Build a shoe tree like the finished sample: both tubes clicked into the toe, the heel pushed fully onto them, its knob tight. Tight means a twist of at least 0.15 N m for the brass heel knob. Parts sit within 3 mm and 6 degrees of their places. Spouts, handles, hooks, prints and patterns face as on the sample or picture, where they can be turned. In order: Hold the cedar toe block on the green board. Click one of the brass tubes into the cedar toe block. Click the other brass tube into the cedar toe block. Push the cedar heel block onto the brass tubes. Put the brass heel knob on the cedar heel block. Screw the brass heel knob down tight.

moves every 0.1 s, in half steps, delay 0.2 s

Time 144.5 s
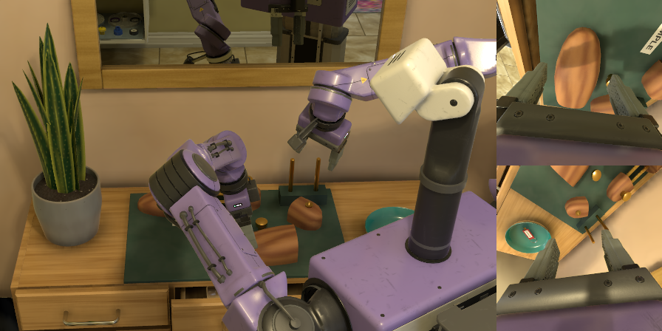C536 R542733579497593538415478548066e624659550 L508779572526597503488500599094e480690496

L507530500
L513550500
L516562502
L517560501
L514550501
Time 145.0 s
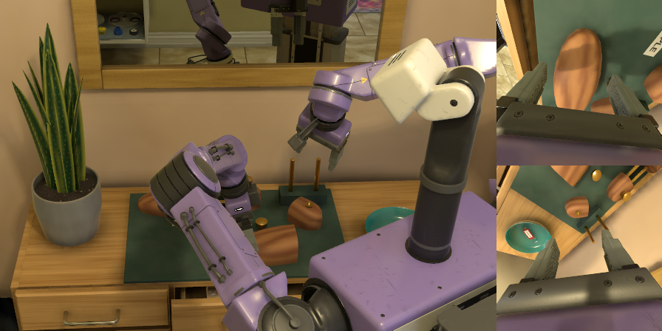C536 R542733579497593538415478548066e624659550 L509783573526597503488500599094e480692497

L509532502
L504518501
hold
hold
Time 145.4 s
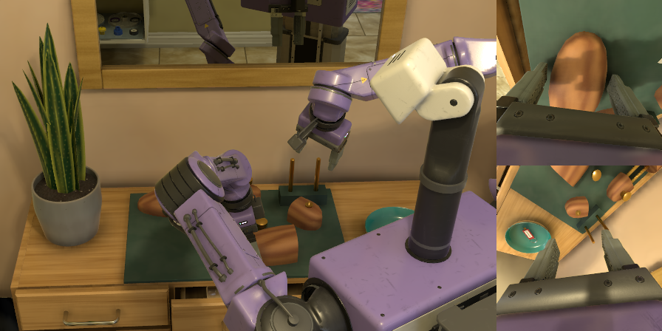C536 R542733579497593538415478548066e624659550 L511791573526597503488500599094e481697500

hold
L500500500500500500460
L500500500500500500460
L500500500500500500460
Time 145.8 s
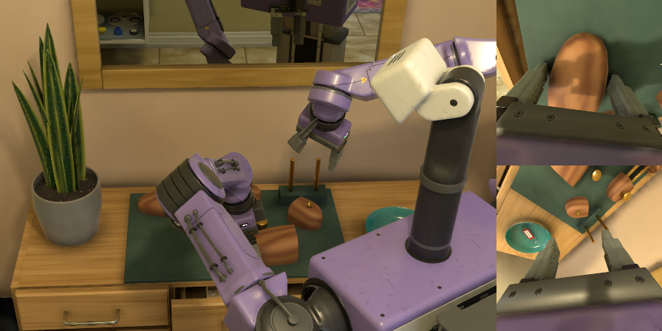C536 R542733579497593538415478548066e624659550 L511792573526597503488500599094e482697500

L500500500500500500490
L501500498500500500490
L501500498500500500490
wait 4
R497510510504512505497 L500494500
R494522521509526512500 L494490498
R492536534517548523495 L472488491
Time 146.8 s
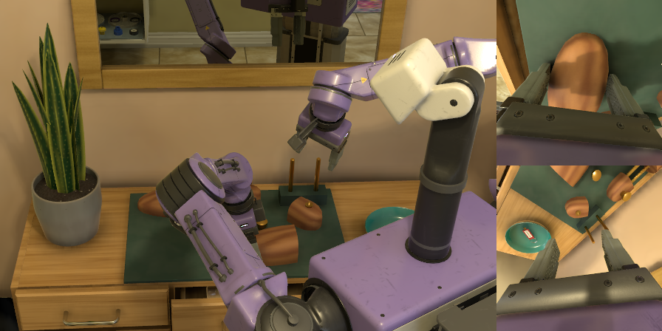C536 R542733579497593538415478548066e624659550 L511792573526597503488500599085e482697500

R491542541523564533491 L442492481
R490544543526574542500 L403496469500498500500
R488542542526576548496 L379498461
R490538540528576552500 L384500461498496499500e438506453
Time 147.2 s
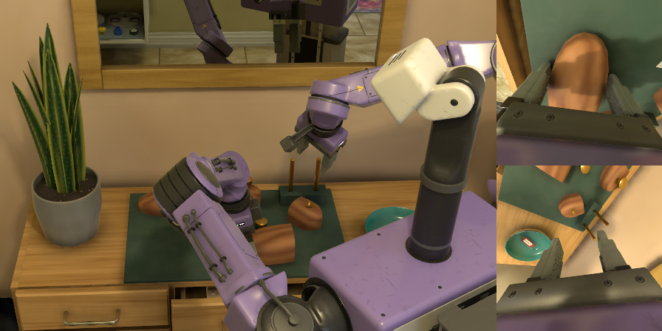C536 R541737584497589545430466562054e621659550 L508791572525597503488500599085e480696498

R491534538529574555496 L407502470
R492532537528572559500 L446504482
R493532535528570562497 L474508491
R493530535527566566500 L494508498
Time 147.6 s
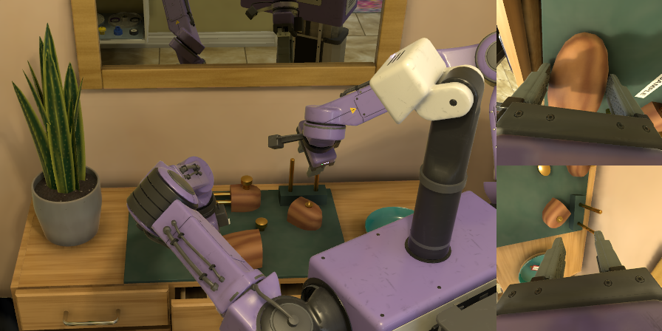C536 R539744590496580560473442577046e615660551 L490791566526596503486500599085e470696491

R493532535526564568496 L500508500
R492530534527560571500
R492530534527558573497
R492530534527556576500
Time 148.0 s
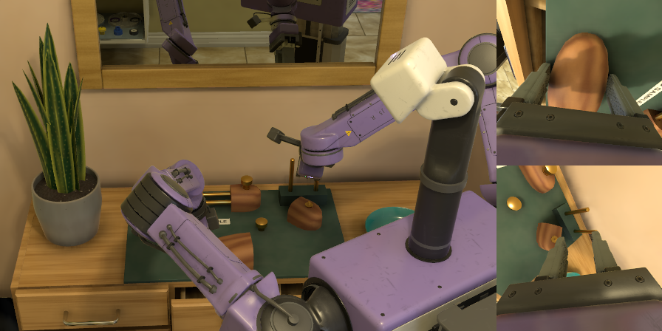C536 R538749596494568573524430567039e609663552 L487792565526597503486501599085e469697490

R491532536526552578496 L500500500500500500500
R491534536527548581500
R491536538525544582500
R491540538525540582500
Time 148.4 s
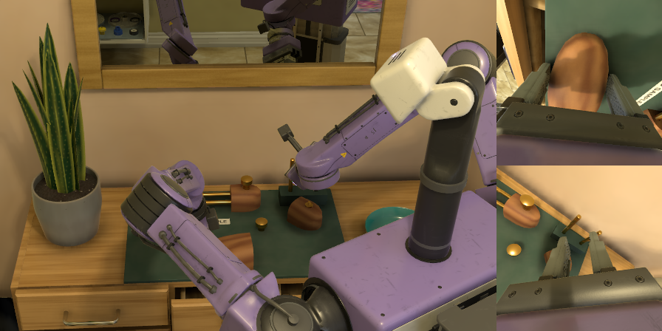C536 R536754602494554584569442543032e602668556 L487792565526597503486500599085e469697490

R491540541524536581500
R492538537521528569500
R493532532516520555497
R495520519510510533497
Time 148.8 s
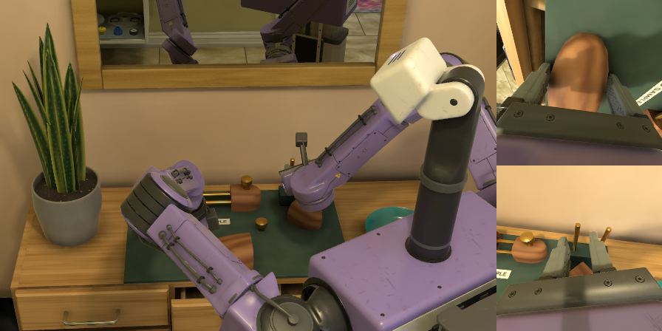C536 R535760608494539592596476517032e596677561 L487792565526597504486500599085e469697490

R497510510 L501500498
R499504502
R500500500502500501500
hold
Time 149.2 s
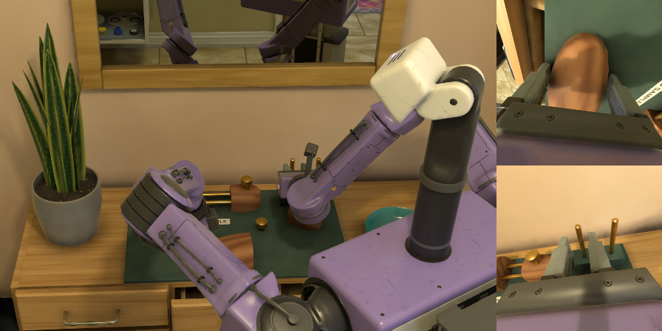C536 R534765612493531595600499507029e593684563 L487792565526597503486500599085e469697490

hold
hold
hold
R500508520
R498514542
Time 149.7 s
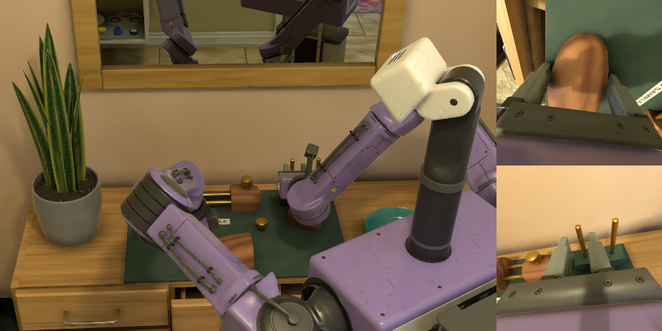C536 R534765613493531595600500507029e592684563 L487792565526597504486500599085e469697490

R498520559
R497518560
R497514543
R497506523500500500500e499508502
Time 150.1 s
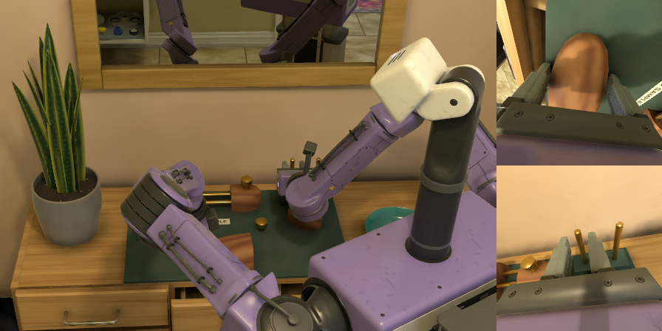C536 R533767619493531595600500507029e593687565 L487792565526597503486500599085e469697490

R498502509
hold
hold
R500500500500500500471
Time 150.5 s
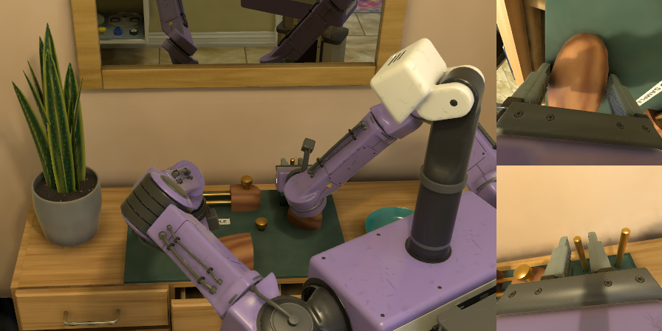C536 R533768623493531595600500507029e593689566 L487792565526597504486500599085e469697490

hold
hold
hold
hold
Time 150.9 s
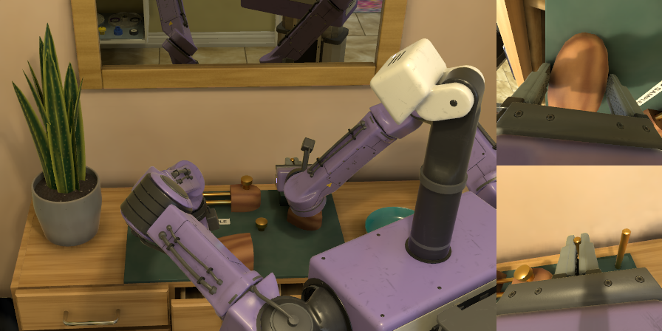C536 R533768623493531595600500507008e593689566 L487792565526597504486500599085e469697490

hold
R501494498
R501488498
R500476500
R500466500
R500452500
R500444497499500502500
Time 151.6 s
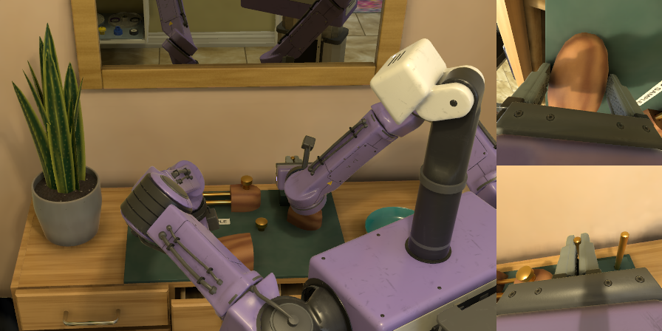C536 R533766623493531595600500507008e593688566 L487792565526597503486500599085e469697490

R501434488494502508500
R503438472486504515500
R506470452471506535500
R508510433454512553500
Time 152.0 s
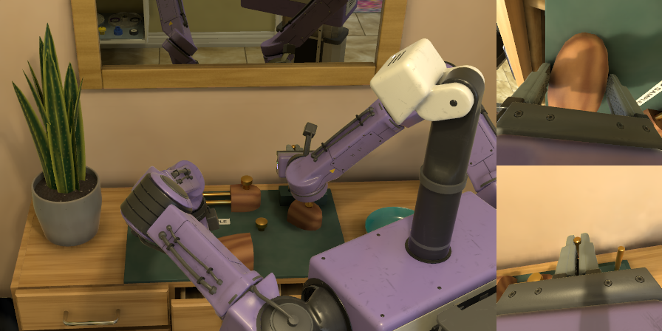C536 R533757622493532594600502507008e597683565 L487792565526597503486500599085e469697490

R507542428442518566500
R507554428435524569500e590546541
R505556434432530566500e585554537
R505556434429534564500e581560532
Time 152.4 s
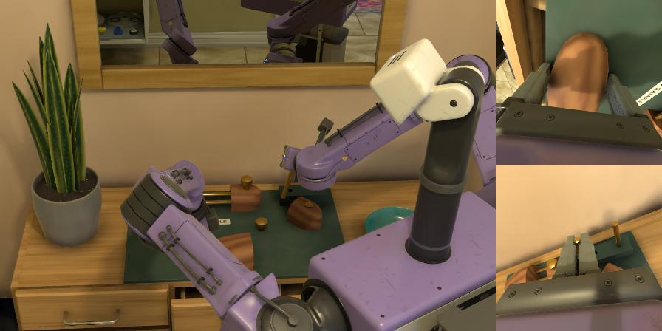C536 R534758612487551585595530496008e609682568 L487792565526597504486500599085e469698490

R504554435428538558500
R506552436426542554500
R506550436424546547500
R505548434423550542500
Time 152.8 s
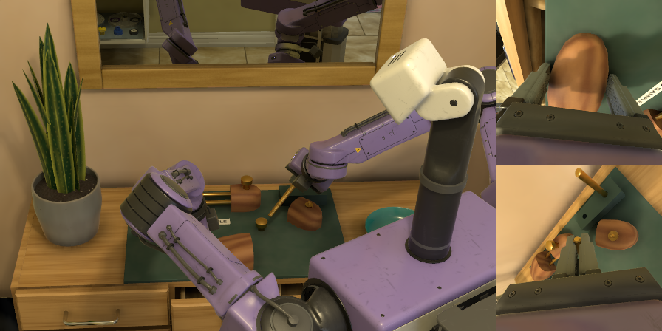C536 R535766601479575563577552463008e622691573 L487792565526597504486500599085e469697490

R507548432421552535500
R506550429420556529500
R509552426420556522500
R509552422424556517500
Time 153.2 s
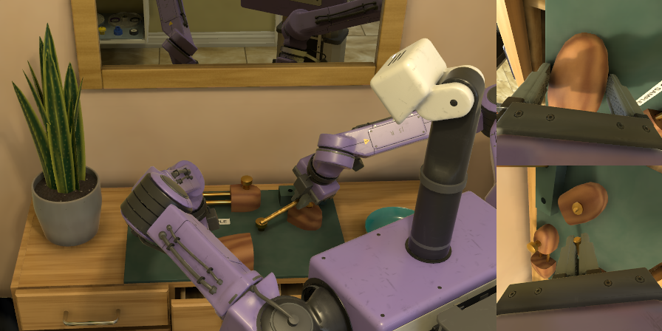C536 R536774591473590533549543424008e631701576 L487792565526597503486500599085e469697490

R510548427434548510500
R509540439451536505500
R505526461469522501500
hold
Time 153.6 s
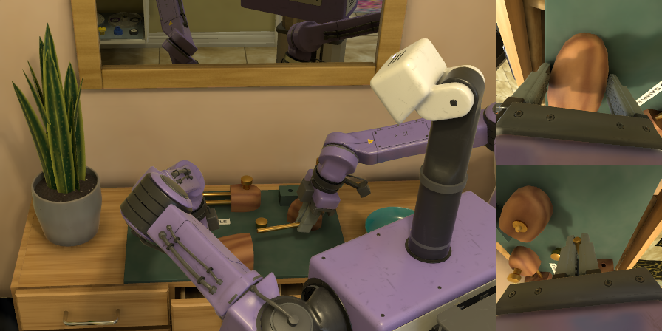C536 R538782579470595503520510403008e636710576 L487792565526597503486500599085e469697490

R500504493
hold
hold
R500514500
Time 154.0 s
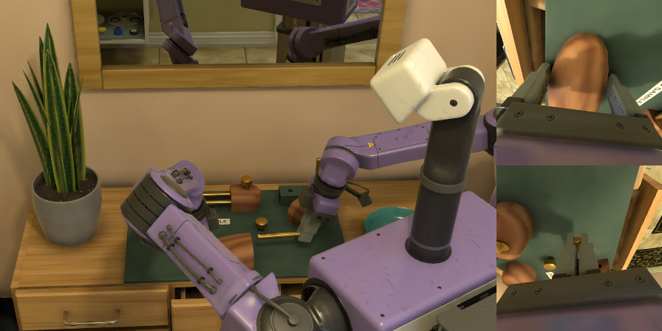C536 R538784575470595496513500401008e636713576 L487792565526597504486500599085e469697490

R499526502
R497538500
R494538501
R493530500
R493520500
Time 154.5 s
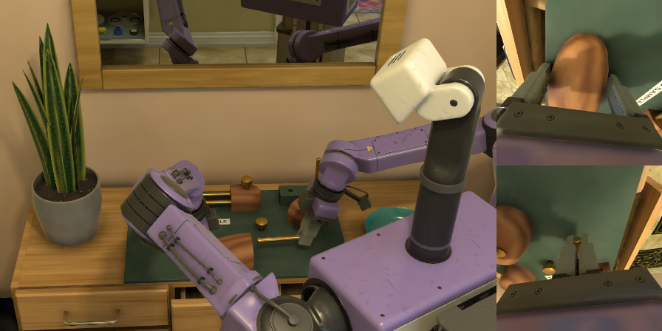C536 R538788575470595496513500401008e636715577 L487792565526597504486500599085e469697490

R488508499
R484504498
R481500498
R480500497
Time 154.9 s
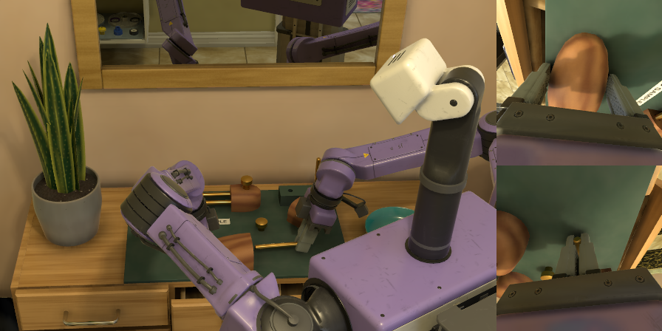C536 R537792575470595496513500401008e634716577 L487792565526597503486500599085e469697490

R480500497
R482500497
R487500497
hold
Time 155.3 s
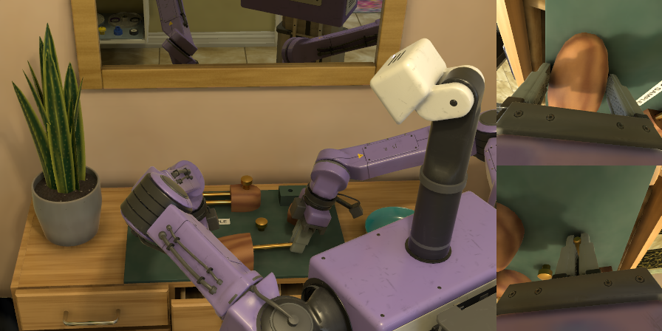C536 R533792575470595496513500401008e631717577 L487792565526597504486500599085e469697490

hold
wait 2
R493500500
R484500498
R477500497
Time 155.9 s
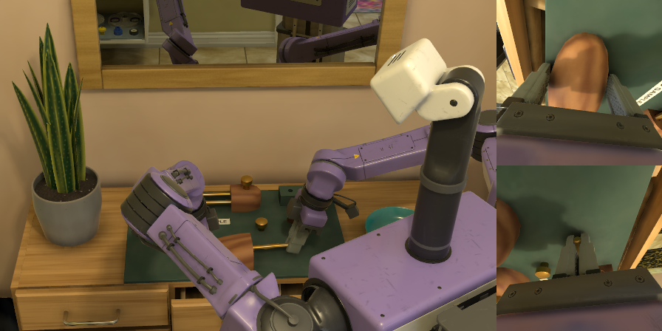C536 R532792575470595496513500401008e629717578 L487792565526597503486500599085e469697490

R474500498
R477500497
R480500497
R480500497
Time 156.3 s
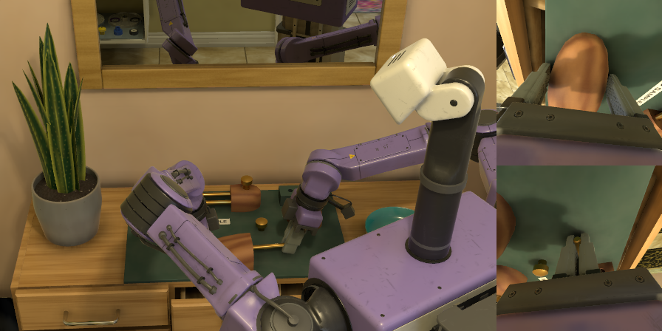C536 R529792574470595496513500401008e626717578 L487792565526597504486500599085e469697490

R480500497
R482500497
R487500497
R497500498
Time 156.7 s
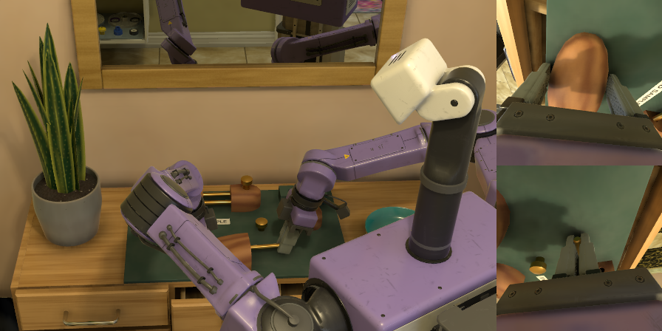C536 R527792574470595496513500401008e624717578 L486792564524597504485500599085e469697490

R506500499
R510500500
R512500501
R509500502
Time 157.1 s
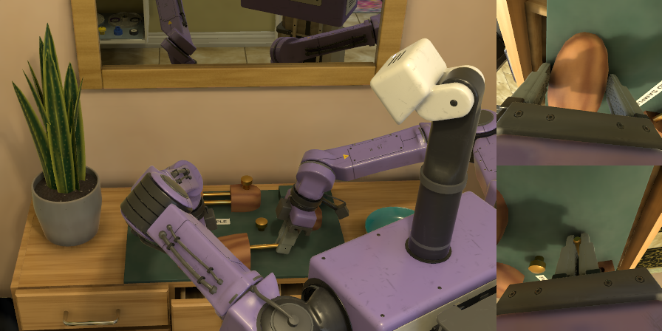C536 R526792574470595496513500401008e624717578 L486792564524597503486500599085e469697490

hold
hold
hold
R503500500500500500511
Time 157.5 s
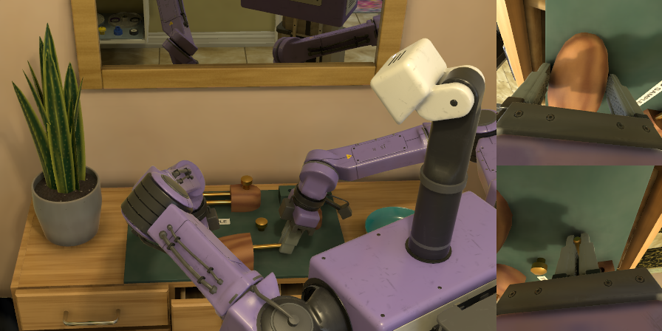C536 R528792574470595496513500401008e625717578 L487792565525597503486500599085e469697490

hold
hold
R500500500
R500488500
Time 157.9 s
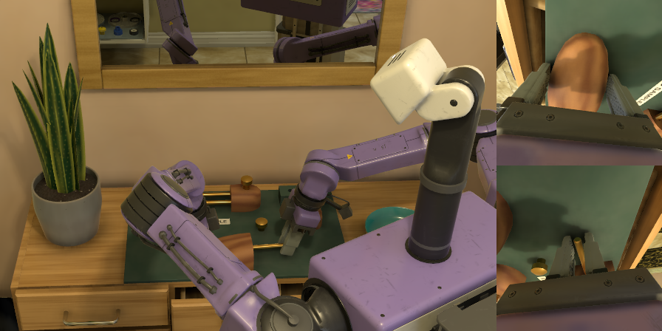C536 R528792574470595496513500401019e626717578 L487792565525597503486500599085e469697490

R500466500
R505444514513490500500
R516434535535474497500
R528438556559456492503
R533450565574446489500
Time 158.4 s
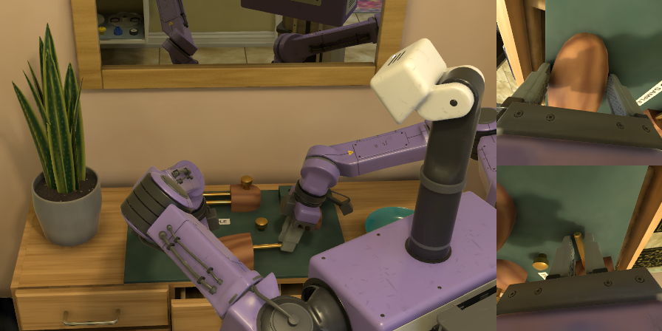C536 R528788574470595497514501401019e626715578 L487792565526597503486500599085e469697490

R532462567580442481500
R531470564582442475500
R530474563581444466500
R529474560580446461500
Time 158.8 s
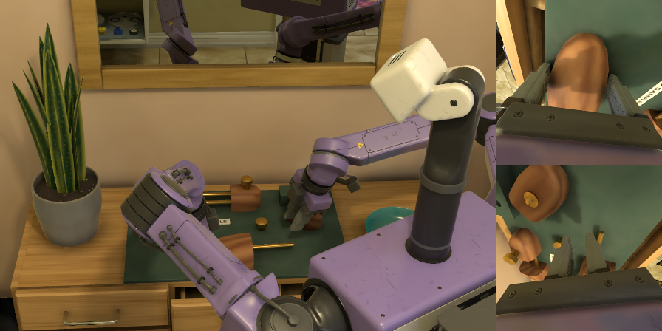C536 R533779584472593523540533414022e629706577 L487792565526597504486500599085e469697490

R531474559579450452504
R531472559578454447500
R531470559578458441503
R531468559574462436500
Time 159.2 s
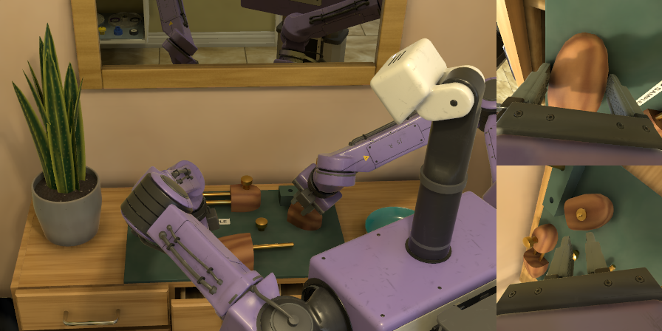C536 R538775594477580555570553452024e626696575 L487792565526597503486500599085e469697490

R534468558572468432500e408436462
R537466561570474428500
R537466561564480433500
R533468555552488442503
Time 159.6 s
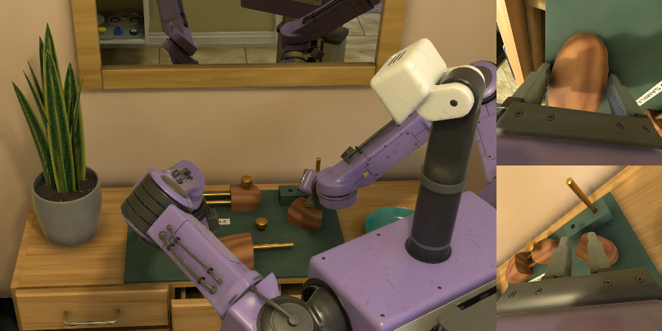C536 R543770603485558580592537491027e616686571 L487792565526597503486500599085e469697490

R526476542536494460500
R515486524520498477500
hold
hold
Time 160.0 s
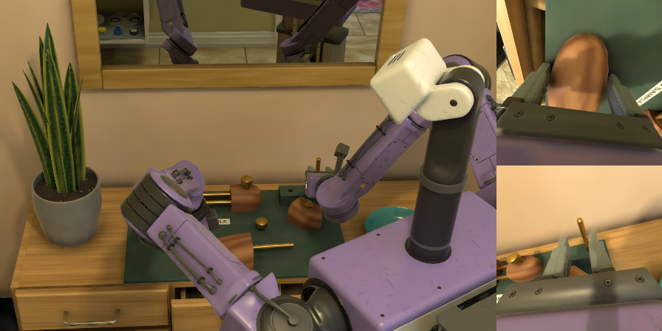C536 R548766612492536593600507506030e603679565 L487792565526597504486500599085e469697490

hold
R499508522
R498514542
R498520559
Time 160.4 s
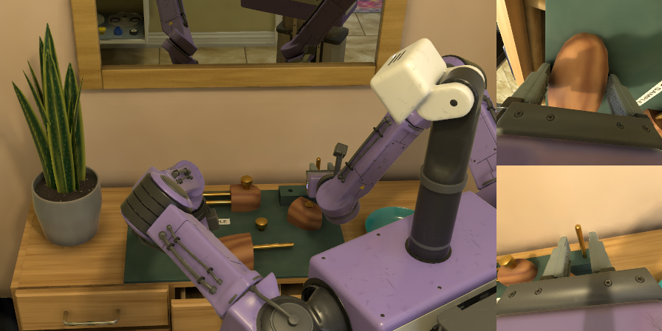C536 R549765614493531595600500507030e601679564 L487792565526597503486500599085e469697490

R498520559
R499514544
R499508524
hold
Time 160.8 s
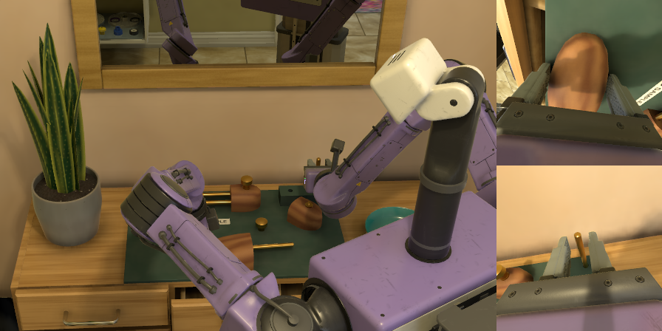C536 R548768622493531595600500507030e602683566 L487792565526597504486500599085e469697490

hold
R500500500
R500500500500500500470
hold
hold
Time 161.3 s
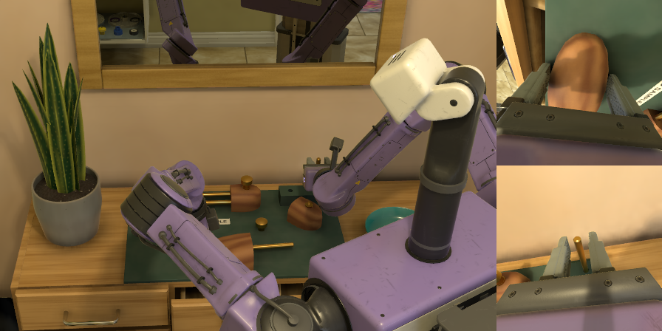C536 R548768624493531595600500507030e603684567 L487792565526597504486500599085e469697490

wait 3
R500494500
R500486500
R500474500
R500466500
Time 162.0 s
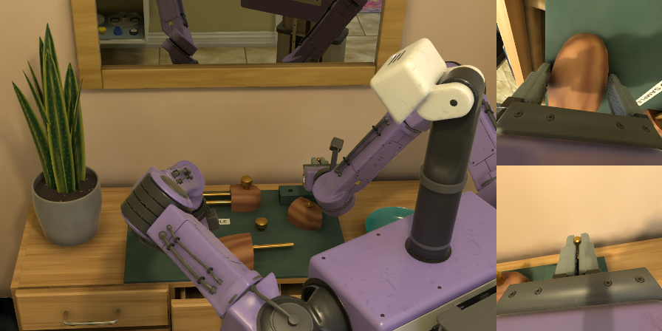C536 R548768624493531595600500507008e602684567 L487792565526597504486500599085e469697490

R500454500e515468487
R500444497
R498434486495500506500
R495436471486502515500
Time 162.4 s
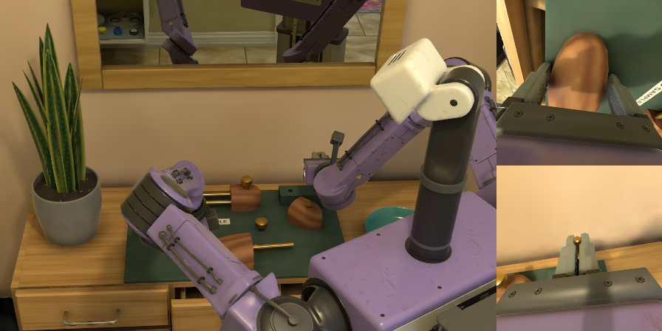C536 R548764624493531595600500507008e605681566 L487792565526597504486500599085e469697490

R490468444471506535500
R484508422454512553500
R482542411442518566500
R483556414435524569500
